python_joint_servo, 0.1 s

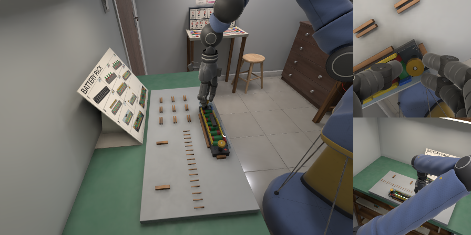R joints 0 133 -8 128 -56 28 -74, 494 -549 911, 0 -1 -100, -88 -48 0, 26, tips 0 -25 176, 15 23 178, -15 23 178. Torso joints 468. Base. Camera 930 -92 1332, -40 -66 -64, -83 55 -5
arm.servo_j([0.002, 2.327, -0.134, 2.239, -0.971, 0.488, -1.297])
arm.gripper.move(0.026)
arm.move_thumb(0.000, -0.025, 0.176)
arm.move_index(0.015, 0.023, 0.178)
arm.move_middle(-0.015, 0.023, 0.178)
torso.move(0.468)
base.move(0.000, 0.000, 0.000)

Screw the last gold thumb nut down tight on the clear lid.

arm.servo_j([0.002, 2.355, -0.160, 2.246, -0.926, 0.490, -1.708])
arm.move_thumb(0.000, -0.024, 0.176)
torso.move(0.469)
